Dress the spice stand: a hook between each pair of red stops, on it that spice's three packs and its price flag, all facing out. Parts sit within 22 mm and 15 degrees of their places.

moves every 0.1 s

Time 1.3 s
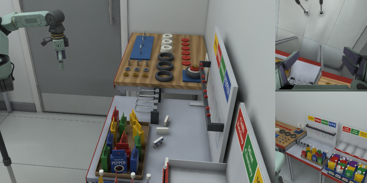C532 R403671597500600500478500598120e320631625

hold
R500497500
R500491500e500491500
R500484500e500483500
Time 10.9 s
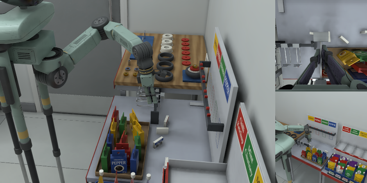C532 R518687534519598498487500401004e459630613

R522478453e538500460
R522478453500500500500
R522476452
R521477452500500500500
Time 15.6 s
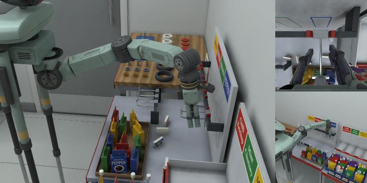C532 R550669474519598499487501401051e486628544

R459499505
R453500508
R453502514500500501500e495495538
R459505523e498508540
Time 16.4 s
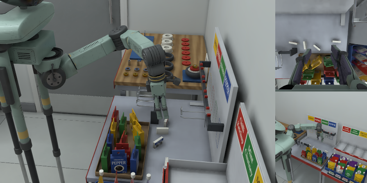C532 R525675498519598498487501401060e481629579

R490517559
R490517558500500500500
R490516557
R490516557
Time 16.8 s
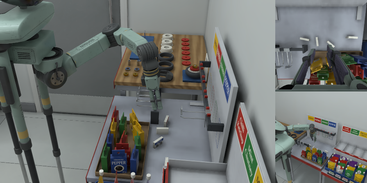C532 R521681522520598498486500401031e471634601

R490516557
R490516556
R490516556500499500500e462519539
R489516556
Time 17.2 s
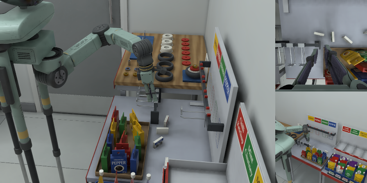C532 R517688545520598497487500401020e456640619

R490516555
R490517553
R492520541
R495522526500500500500
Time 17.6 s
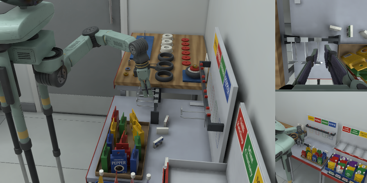C532 R513696565520598497487500401020e440647630

R498516511
R500508504
hold
hold
hold
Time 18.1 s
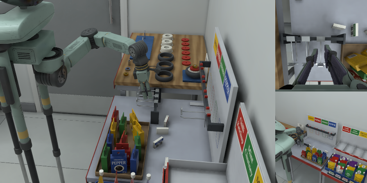C532 R513699566520598497487500401020e438650632

R499511501
R499523502
R499533502
R500535500
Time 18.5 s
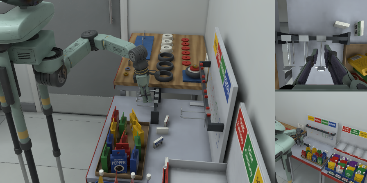C532 R513707567520598497487500401020e437654632

R499533500
R499526500
R500514500
R500505500
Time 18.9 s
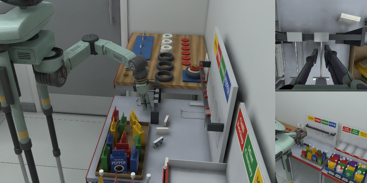C532 R513717567520598497487500401020e437659633

R500501500
R500500500500500500480
R500500500
hold
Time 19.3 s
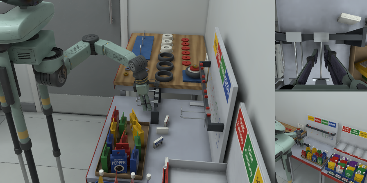C532 R513718567520598497487500401015e437659633

hold
hold
hold
hold
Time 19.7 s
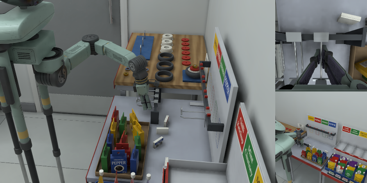C532 R513718567520598497487500401004e437659633

hold
R500490500
R499478501
R498464501e498485500
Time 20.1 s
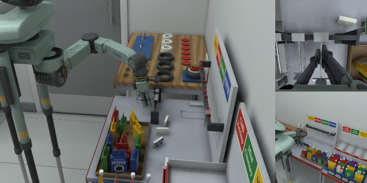C532 R513714567520598498487500401004e437657633

R498457498e501481498
R502455490e509478494
R508457481500501501500e520475488
R515465470e531477481
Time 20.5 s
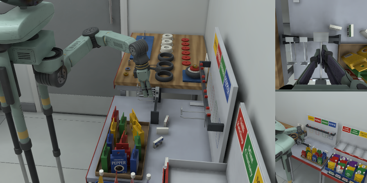C532 R514694562519598497487500401004e440648630

R521469464e538479475
R523473460e539482472
R524473458500500500500
R523474459
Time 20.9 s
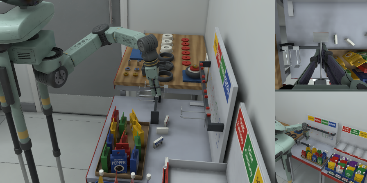C532 R523683545518598498486500401004e456640619

R523473459500500500500
R523474460
R523473458500500500500
R524473458
